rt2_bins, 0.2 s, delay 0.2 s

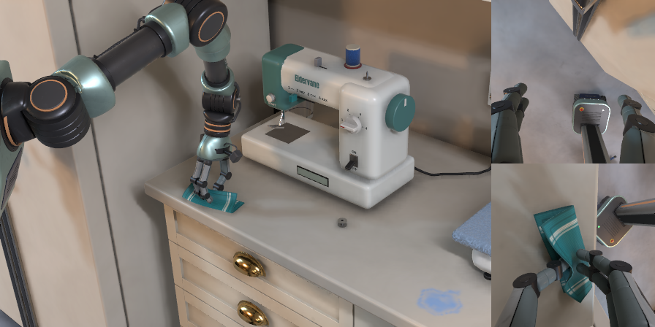R 419 -455 20, -17 17 -97, -68 69 24, 7, tips 0 -12 145, 12 12 147, -12 12 146. L 656 237 24, 0 0 -100, 0 -100 0, 126, tips 0 75 145, 12 -74 147, -12 -74 147. Camera -1183 -598 1015, 87 3 -50, 0 -100 -7

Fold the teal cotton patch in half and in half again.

0 128 128 128 128 128 128 226 128 127 128 128 128 128 128 128 128 128 128 128 128 128 128 0 128 128 128 128 128 128 128 128 128
